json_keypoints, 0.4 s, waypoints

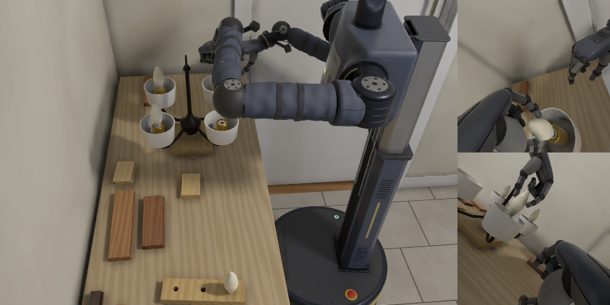R 393 -324 962, 47 24 -85, 76 38 53, 32, tips 15 14 124, 15 79 126, 6 44 74, -10 40 66, -21 39 60. L 457 -169 1067, 0 0 -100, -57 82 0, 15, tips 3 -27 124, 26 -67 125, 7 -45 70, -10 -42 62, -22 -41 56. Base. Camera 390 1093 1894, 2 -72 -69, -100 -2 0
{"right": {"points": [336.1, -352.9, 1064.2, 373.2, -334.2, 948.6, 412.7, -314.6, 976.2], "thumb": [15.2, 14.4, 124.1], "index": [15.3, 79.4, 125.5], "middle": [6.3, 43.6, 74.4], "ring": [-9.9, 40.4, 66.0], "little": [-21.5, 39.3, 59.7]}, "left": {"points": [457.5, -169.1, 1187.3, 447.2, -154.6, 1067.4, 466.8, -183.0, 1067.2], "thumb": [3.3, -26.7, 123.9], "index": [26.3, -67.4, 125.2], "middle": [6.7, -45.1, 69.6], "ring": [-9.9, -41.7, 61.9], "little": [-21.9, -40.8, 55.6]}, "base": [0.0, 0.0, 0.000]}

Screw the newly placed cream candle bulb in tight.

{"right": {"points": [337.3, -353.3, 1065.0, 373.1, -334.5, 949.1, 412.7, -314.4, 976.3], "thumb": [15.4, 14.3, 124.1], "middle": [6.1, 43.5, 74.6], "ring": [-10.0, 40.2, 65.5], "little": [-21.1, 39.6, 59.6]}, "left": {"points": [457.4, -169.4, 1188.3, 451.1, -160.6, 1068.4, 462.4, -177.1, 1068.2], "thumb": [15.5, -38.2, 120.8], "index": [16.3, -55.1, 122.1], "middle": [6.7, -45.1, 69.2], "ring": [-9.9, -41.7, 61.5], "little": [-21.7, -40.8, 55.7]}, "base": [-0.1, 0.0, 0.000]}
